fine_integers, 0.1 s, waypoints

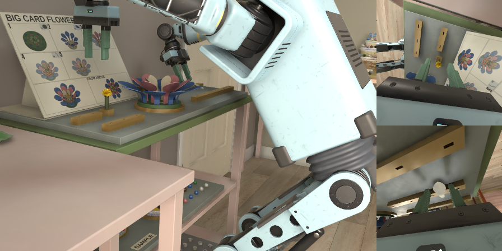R 540 -363 855, -51 8 -86, -16 -99 0, 46. L 457 287 991, 0 0 -100, 100 1 0, 42. Base. Camera -244 1119 1085, 44 -86 -25, -88 -47 5
53981,-36321,85517,-29780,2401,8264,4587,45719,28694,99071,22045,22342,-38,4161,0,0,0

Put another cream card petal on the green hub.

53244,-36209,84150,-29624,2337,8376,4587,45690,28657,99026,22026,22327,-68,4229,61,0,1
